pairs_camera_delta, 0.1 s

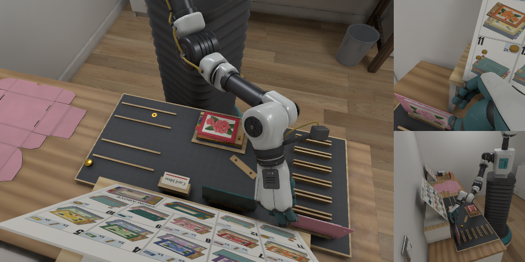R 219 179 569, 50 59 64, -27 80 -53, 19, tips 15 30 125, 23 64 125, 6 63 126, -10 41 66, -22 39 60. Base. Camera 725, -3 -53 -85

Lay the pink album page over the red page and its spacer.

position x=+5 y=+6 z=+10 rotation rx=-0.2 ry=+0.2 rz=-0.1 grip=+1 thumb thumb_x=+0 thumb_y=+0 thumb_z=-1 index index_x=+0 index_y=+0 index_z=+0 middle middle_x=+0 middle_y=+1 middle_z=+0 ring ring_x=+0 ring_y=+0 ring_z=+0 little little_x=+0 little_y=+0 little_z=+0 | base forward=+0 left=+0 turn_left=+0.0
